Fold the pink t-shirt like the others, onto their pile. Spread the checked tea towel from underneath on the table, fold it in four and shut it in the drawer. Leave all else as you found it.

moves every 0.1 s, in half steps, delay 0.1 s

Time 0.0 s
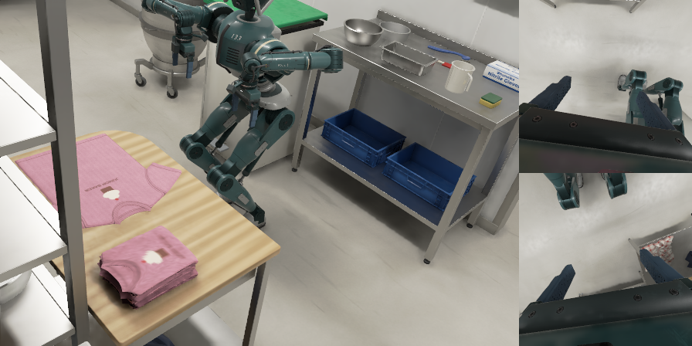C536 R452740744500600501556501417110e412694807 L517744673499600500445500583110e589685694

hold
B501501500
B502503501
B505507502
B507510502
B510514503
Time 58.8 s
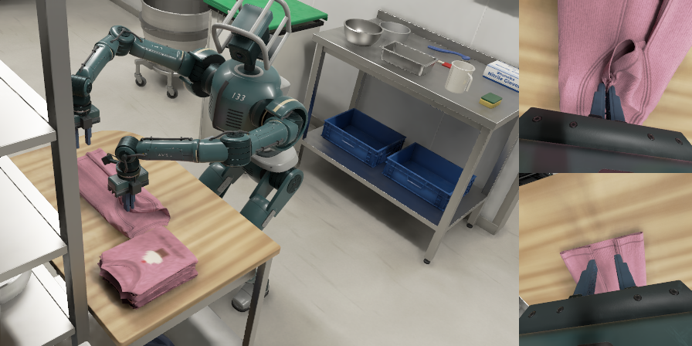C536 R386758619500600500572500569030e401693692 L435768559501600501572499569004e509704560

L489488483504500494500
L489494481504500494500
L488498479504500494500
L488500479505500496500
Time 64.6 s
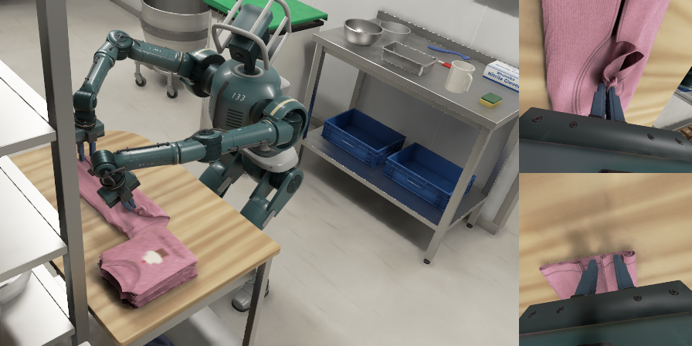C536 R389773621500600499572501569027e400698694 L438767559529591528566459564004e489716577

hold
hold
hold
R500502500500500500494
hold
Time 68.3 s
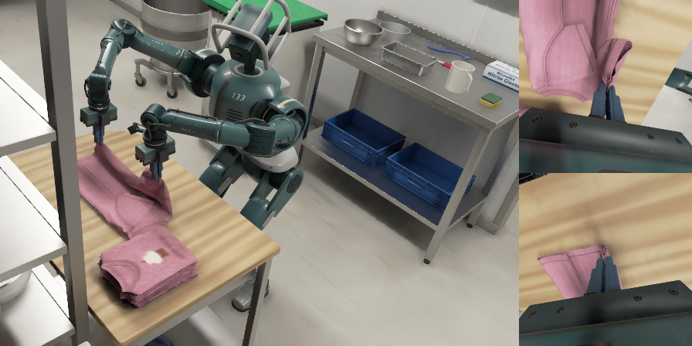C536 R398760630496600497572505569002e401691706 L455748576503600502572496569004e527690555

R520502518497500503500 L534504532489500511500
R520504518497500503500 L533512530491500510500
R520508518495500504500 L530520529491500510500
R518510519495500504500 L530524527493500509500e523492498
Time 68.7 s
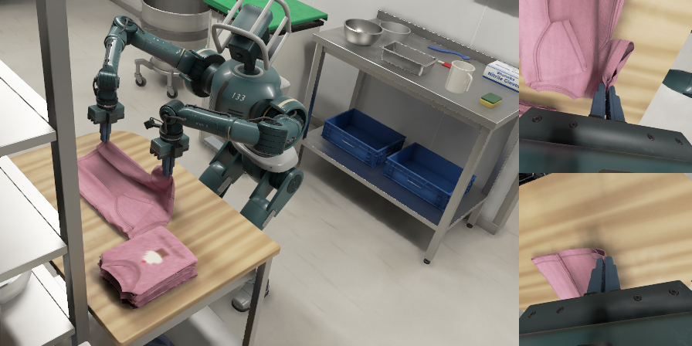C536 R403761635493600493572509569002e401691711 L463750583494600494572509569004e533688554

R517512517495500504500 L530528527492500507500e516494498
R516514515496500506500 L529530525492500507500
R516514513 L526532524492500507500
R516516513497500503500 L526534522494500507500
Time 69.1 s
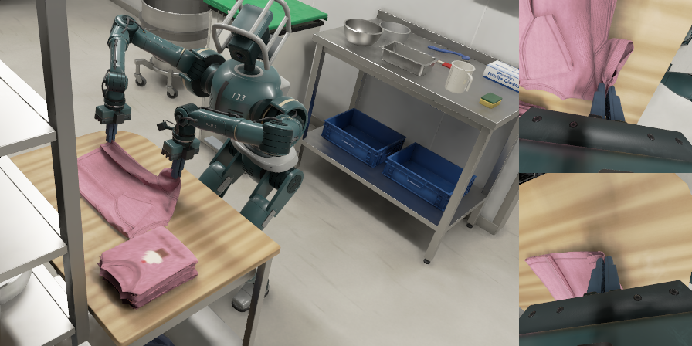C536 R406763638490599491572513568002e401691715 L468756588489599489571516568004e536688554

R514518514497500503500 L526536522494500507500
R514522514497500503500 L524538523494500507500
R513524512 L521538522494500507500
R510526509499500503500 L520540518494500507500
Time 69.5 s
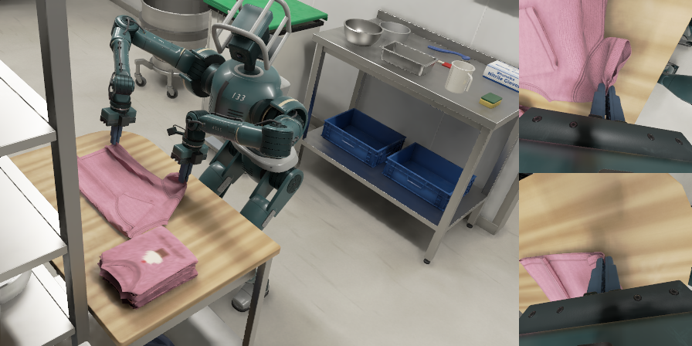C536 R409768640488599489571516568002e401693718 L473764593484597485570522568004e536690553

R507522506499500503500 L516534513495500504500e491504499
R506516504498500501500e501500502 L511524511497500503500
R503508503 L505510507
L503504501
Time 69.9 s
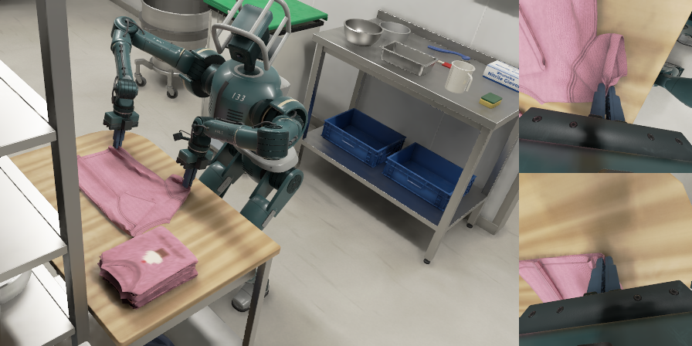C536 R410771641487598488571518568002e401694718 L475769595481597482570526567004e534691553

hold
hold
hold
L503500503500500500510
L507502506501500497526
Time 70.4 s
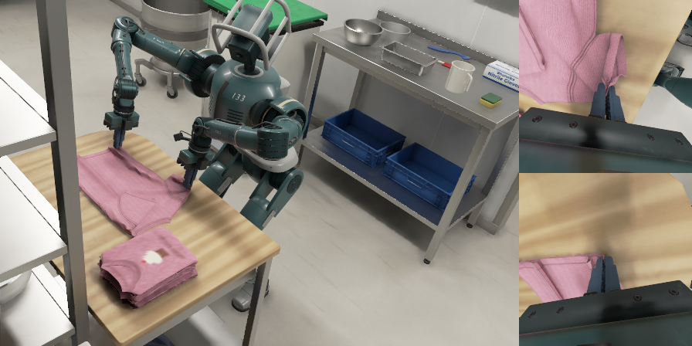C536 R410771641487598488571517568002e401694718 L475769595481597482570526567007e534691553

L512502510504500494500
L516500515507500491500
L516498515509500490500
L513498512511500489500
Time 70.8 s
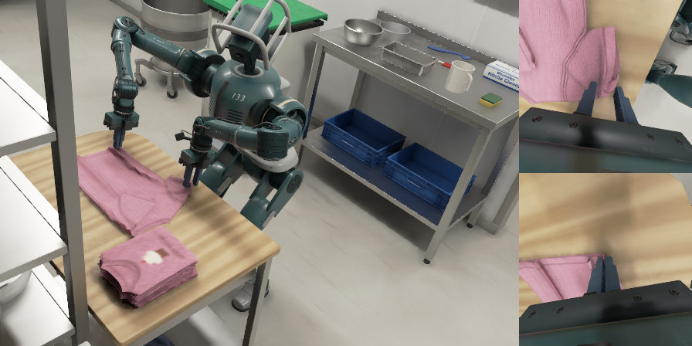C536 R410771641487598488571517568002e401694718 L478769598487598487571519568030e534691553

L510496509513500489500
L508494510512500487500
L507488506510500488500
L503484503509500490500
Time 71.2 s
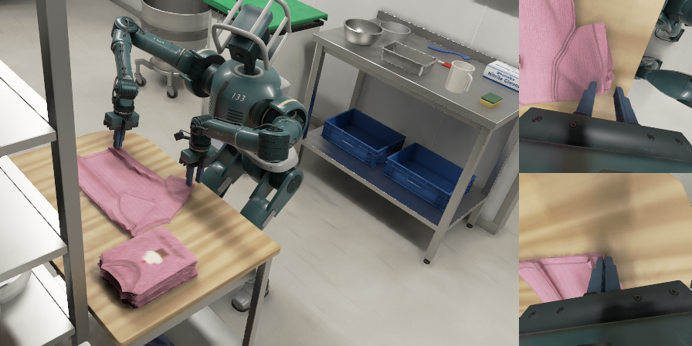C536 R410771641487598488571517568002e401694718 L480768600496600495572507569030e535692552

L503480501508500493500
L501480502505500496500
L501478502503500497500
L500480500e504486505
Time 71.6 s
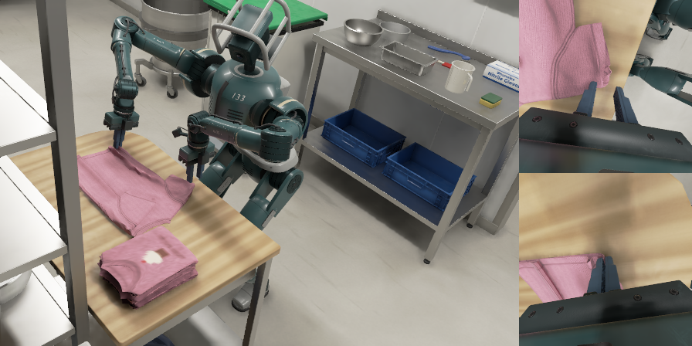C536 R410771641487598488571517568002e401694718 L480764600499600499572501569030e536691552

L500484500
L500488500
hold
hold
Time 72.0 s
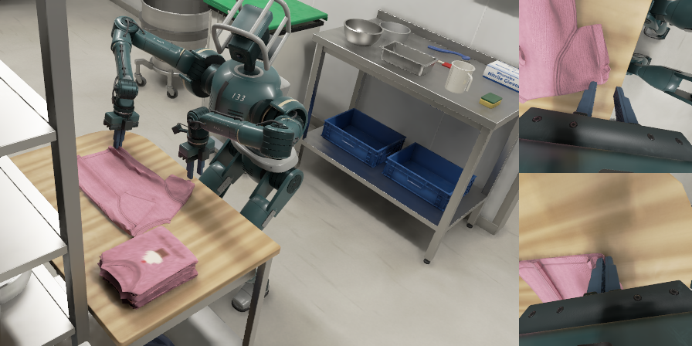C536 R410771641487598488571517568002e401694718 L481761600500600500572500569030e537689553

hold
R501500502505500496512 L498506501
R501496502511500489518 L496512501
R500488500514500486500 L494514500
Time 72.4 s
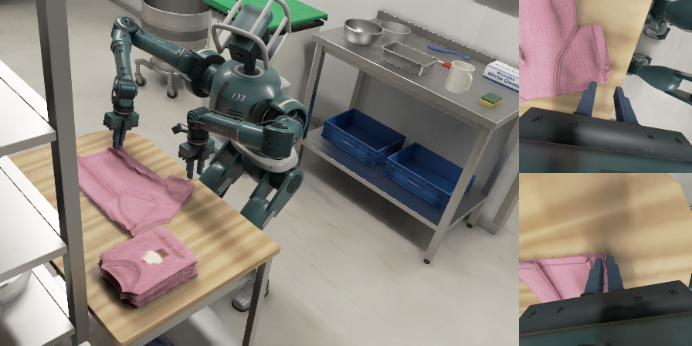C536 R410771642491599492572513568017e400694717 L480762600500600500572500569030e536690553

R499478496514500486500 L494514500
R495474491510500488500 L496514500
R491474488505500492497 L497512499
R487486482503500497500 L498510501
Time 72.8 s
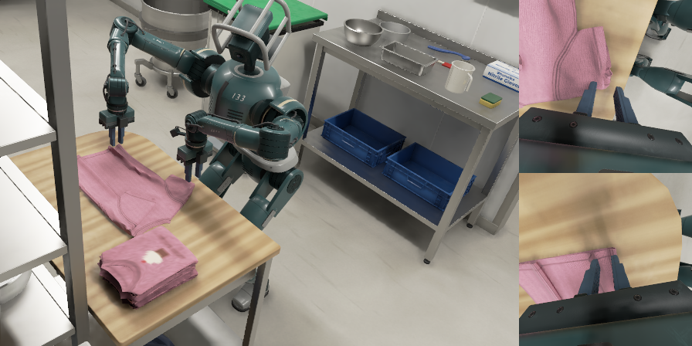C536 R409766640499600499572501569020e400692713 L479765600500600500572500569030e535691553

R481496477 L498508501
R478502476 L498508501
R478502476e500496477 L498506501
R480504475 L498504501
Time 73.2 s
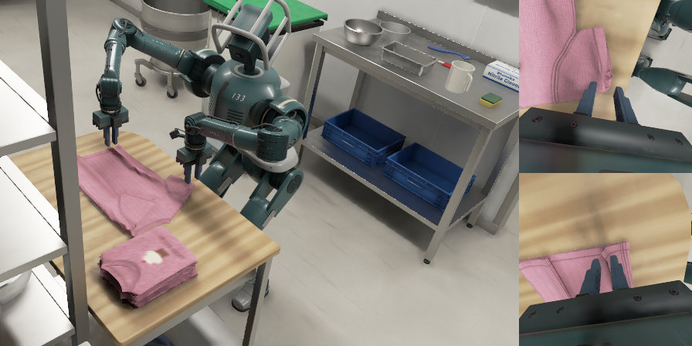C536 R405765635500600500573500569017e400692708 L479767600500600500572500569030e534692553

R478506476 L499506498
R480510480 L497510499
R483514483 L498514501
R489522489 L496516501
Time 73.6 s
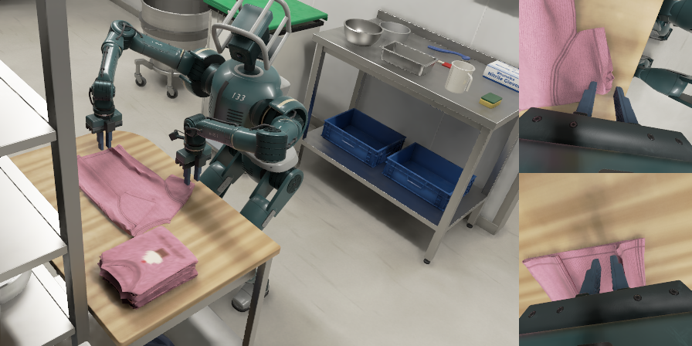C536 R401768631500600500572500569017e400693704 L478769600500600500572500569030e533693552

R493528494 L496518500
R497526499 L497514499
R500520500 L498510501
L500506500
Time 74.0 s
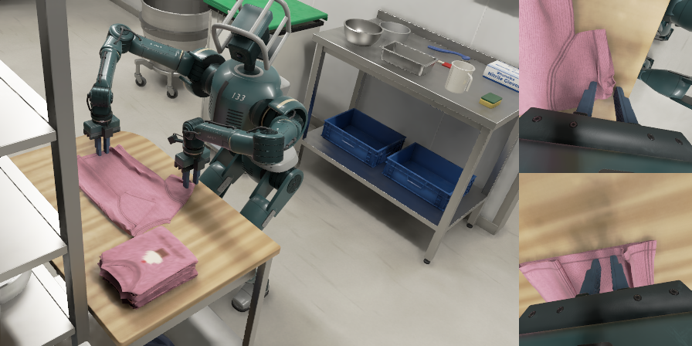C536 R400773630499600500572501569017e399696703 L478772600500600500572500569030e531695552

hold
R500500500500500500497 L500500500
hold
hold
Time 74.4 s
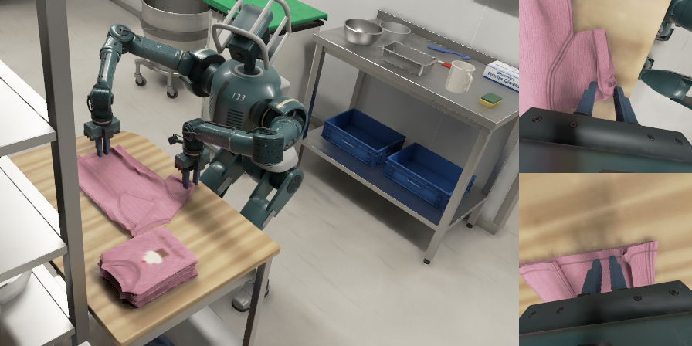C536 R400773630499600500572501569014e399696702 L478772600500600500572500569030e531695552

hold
R504500505 L503500503
R509500507 L507500506
R514500514 L510500509
R517500517e503492514 L512500510
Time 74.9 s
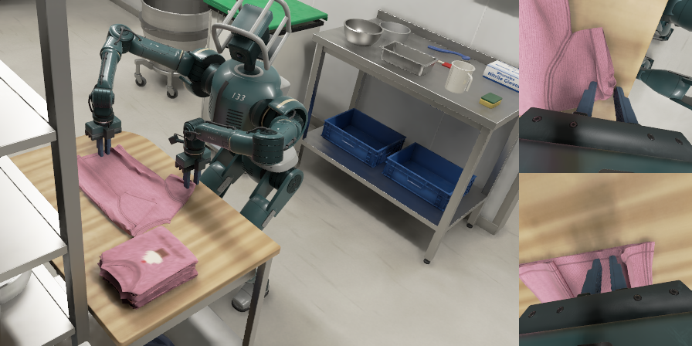C536 R401773632499600500572501569014e399696704 L479772601500600500572501569030e531695552

R520500518e503492514 L513500512e501494502
R520500518e501494515 L513500512e499492503
R520502518 L514500514
R520502518 L514500514
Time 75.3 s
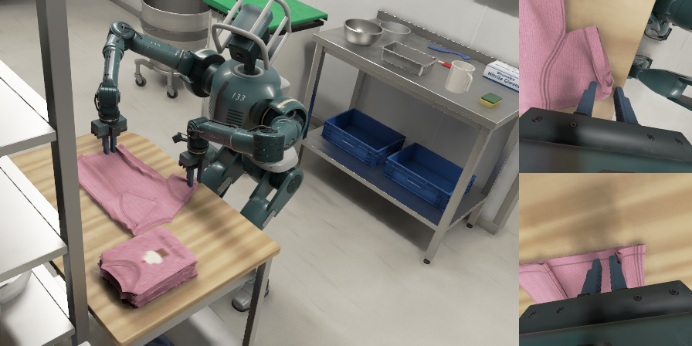C536 R406773636499600500572501569014e399694707 L482772604500600500572501569030e531694553

R520500518 L513500512
R520500518 L513500512
R520500518 L513500512
R520500518 L514500514
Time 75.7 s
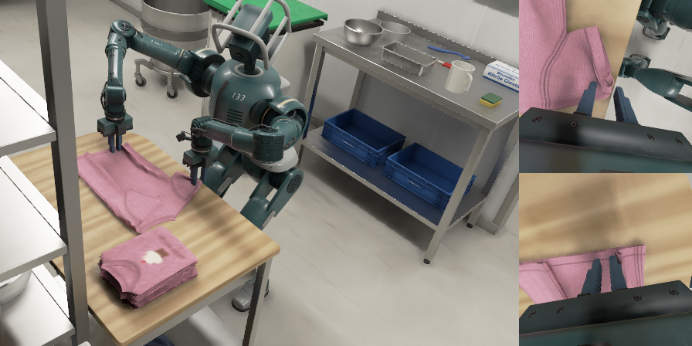C536 R410773639499600500572501569014e399694711 L484772607500600500572501569030e531693553

R520500518 L514500514
R520500518 L513500512
R518500519 L513500512
R517498517500500500507 L512498510
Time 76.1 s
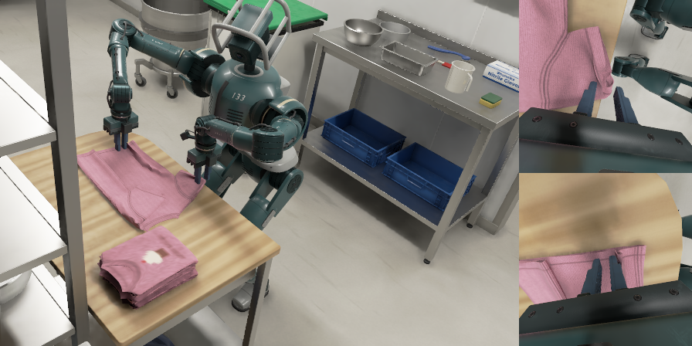C536 R414773644499600500572501569015e400694714 L488772610500600500572501569030e531693553

R513490512 L508488505
R507480508500500500507e506488511 L504478499
R505476507e506486511 L500474496
R505476507e506488511 L500474494
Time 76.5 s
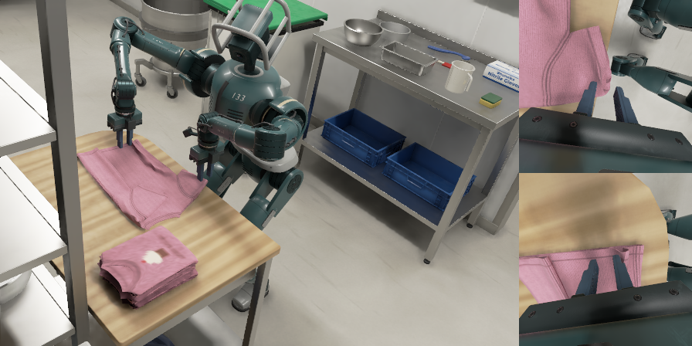C536 R416770645499600499573501569026e401693716 L488768610500600500572501569030e533691553

R504480505 L499478496
R501486504 L499486498
R501494502 L499494498
R500498500502500499503
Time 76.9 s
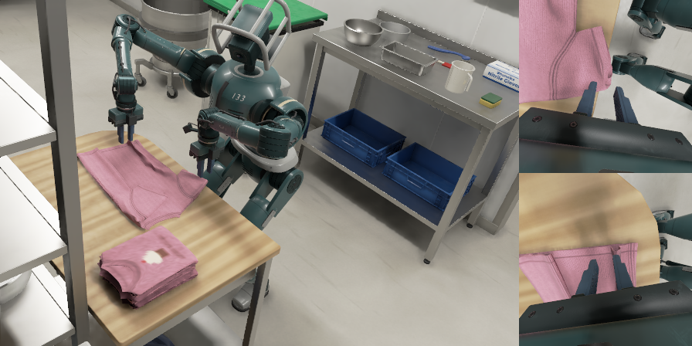C536 R416767646499600499573501569026e401692718 L488765609500600500572500569030e535690553

R500500500
hold
hold
hold
R505500502
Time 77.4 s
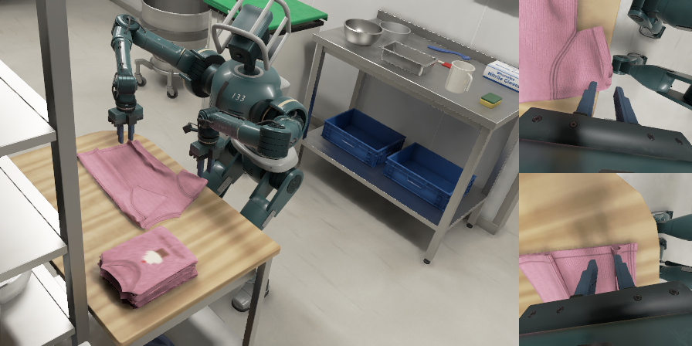C536 R416767646499600500573500569029e401692717 L488765609500600500572500569030e535690553

R511500507500502500500 L501500502500502500500
R515500511498504501500 L501502502
R518502514498506501500 L503504501500502500500
R521502516500508500500 L502506499500504500500
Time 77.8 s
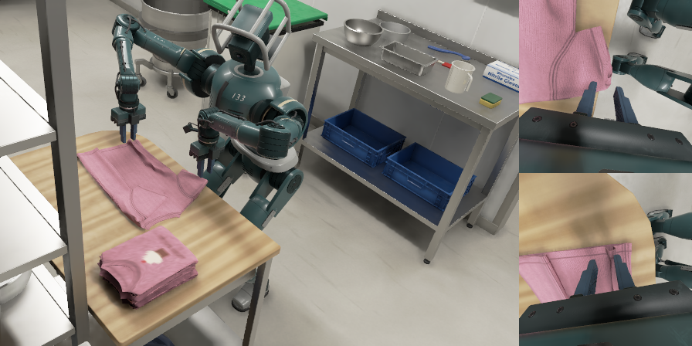C536 R419767649499600499574501567029e401692719 L488765609500600500573500569030e535690553

R523504515502508499500 L500508500e498498501
R520506514500506500500 L500510500500502500500e496498501
R520508514499504498500 L501514502500502500503
R518512513499504498500 L501518502
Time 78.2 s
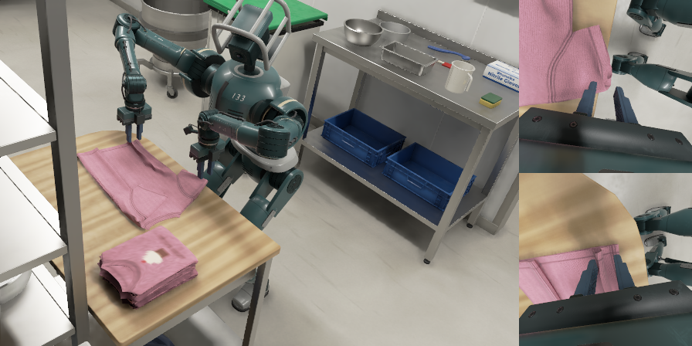C536 R423768652499600499577501563029e402692721 L489768609500600500574500567033e534690553

R512520508 L500520500
R506524504 L500520500
R503524503 L500518500
R501520502 L500514500
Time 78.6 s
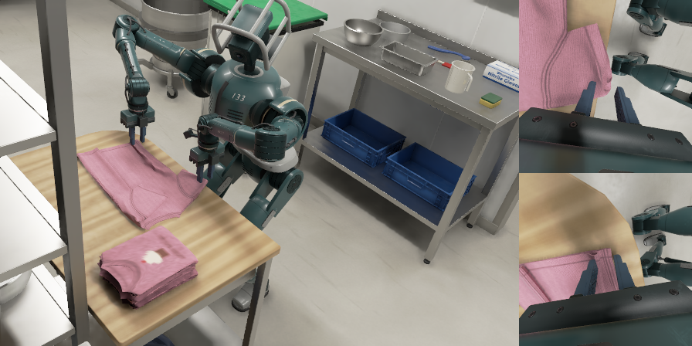C536 R425772653500600499578501563029e401694721 L489772609500600500574500567033e532693553

R501516502500500500497 L500510500
R500510500
R501510502502500499500
hold
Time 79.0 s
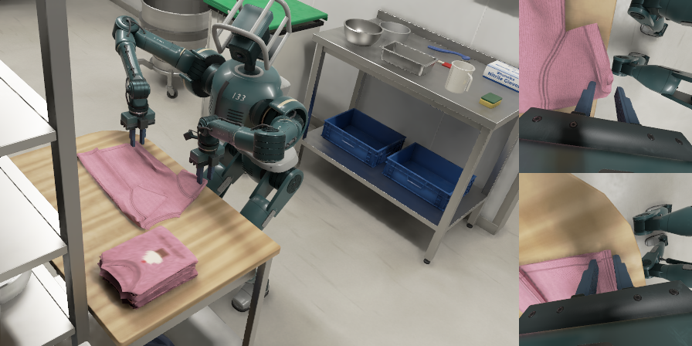C536 R425773653499600499578502562026e401694720 L489772609499600499574501567033e532693553

hold
hold
R501510502501500497503
hold
hold
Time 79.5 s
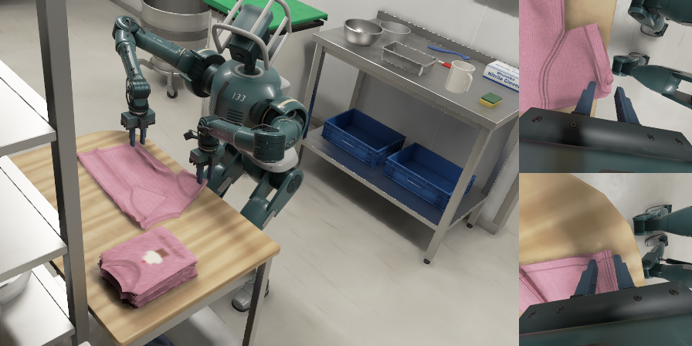C536 R425773653499600499578502562029e401694721 L489772609499600499574501567033e532693553

R500510500502500499497
R500510500502500499490
R501510502501500497505
R503510503503500497509
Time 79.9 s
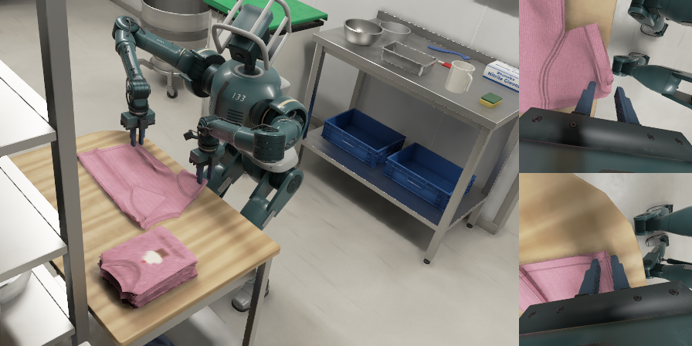C536 R425773653499600499578502562024e401694720 L489772609499600499574501567033e532693553

hold
hold
R498510501501500497496 L499504498501500497495
R497510499501500497492 L497504497501500497490
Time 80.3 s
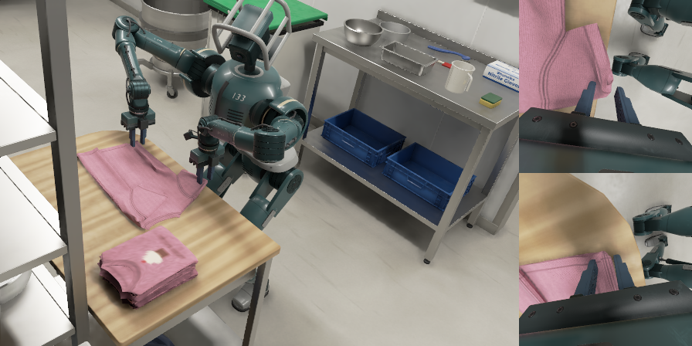C536 R425773653499600499578502562024e401694720 L488772609499600499574501567030e532693553

R497510499 L497504497
R498510501501500497495 L499504498502500499495
R497510499 L497504497
R498510501502500499495 L497504497502500499495
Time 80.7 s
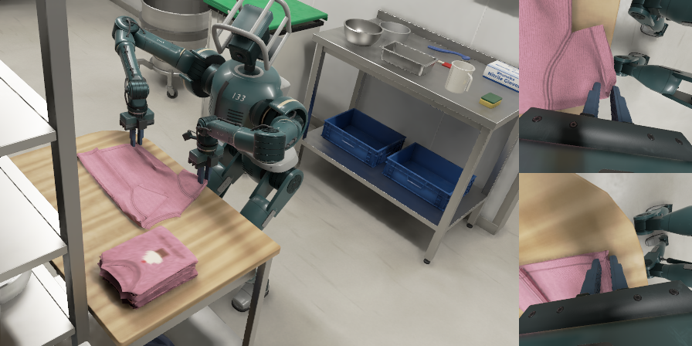C536 R424773652499600499578501562016e401694720 L488772609499600500574500567018e532693552

R497510499
R498510501501500497497 L499504496499500498496
R497510499 L496504495
R497510499501500497497 L496504495499502498497
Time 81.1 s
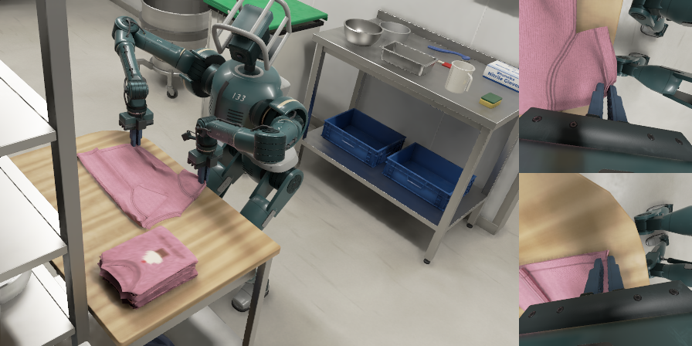C536 R424773652499600499578501562009e401695720 L487772608500600500574500567008e532693552

R495510498 L496506495
L496504495500500500503
L496504495500498500495
hold
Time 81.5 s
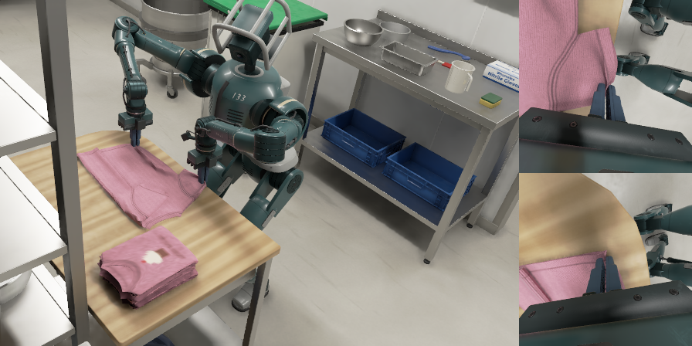C536 R424773651500600499578501562004e400695720 L487772608500600500575500567004e532694552

hold
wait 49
R497502499 L494494496500504500500
R496494500 L493482494500506500500
R495488498 L491468493499506503500
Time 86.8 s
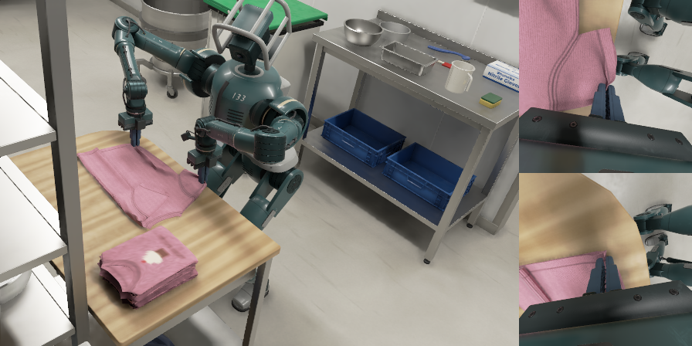C536 R423773651500600499578500562003e401694720 L487771608501600500576499566003e533693552

R497482497502498499495 L492456495
R497482497 L488452492e512474508
R497486497503500497500 L482456487
R497490497505500496500 L479458484
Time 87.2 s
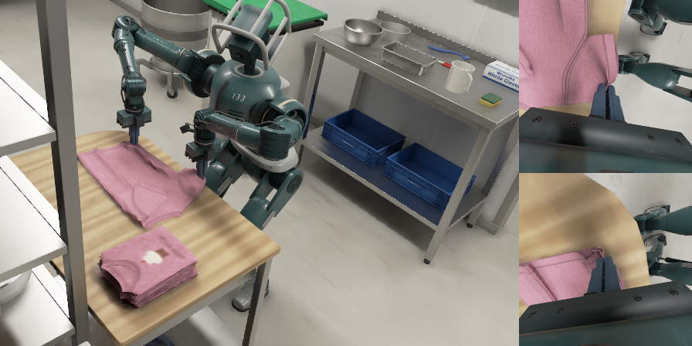C536 R422770651501600501578499563002e401693720 L484762606500600500577500564003e536689553

R494492496504500494500 L477462479
R494492496504500494500 L472466476501500497500
R492490495506500493500 L470468477503500497500
R491490493506500493500 L469474475504500494500
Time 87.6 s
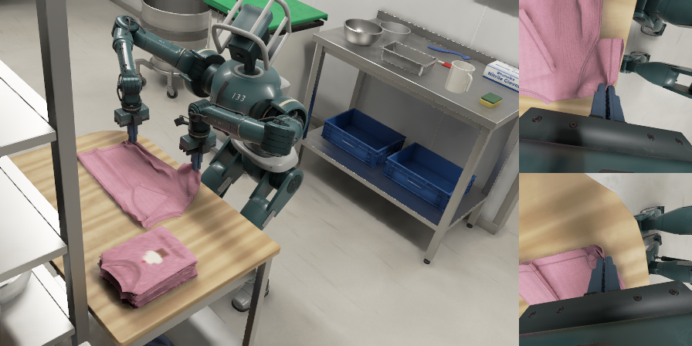C536 R421767650505600504578494563002e401693718 L479754602501600501577499564003e536687554

R490490491506500493500 L469476473506500493500
R491492493508500493500 L466480472508500493500e484500504
R491492493508500493500 L464484473509500490500
R488494492508500493500 L464488473509500490500
